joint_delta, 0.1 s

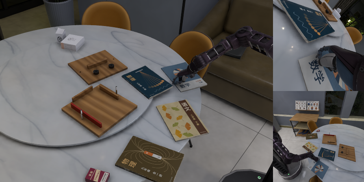R joints 47 78 -81 86 45 -40 74, 424 -497 -12, -8 5 -100, 77 -63 -9, 0, tips 28 65 80, 25 93 101, 4 34 54, -8 31 49, -19 31 46. Torso joints 657. Base. Camera 798 809 1020, -6 -77 -63, -100 6 2

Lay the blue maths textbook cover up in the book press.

R472534498585442483581500t500501500i499499501m500500500r500500500l500500500 B500500500
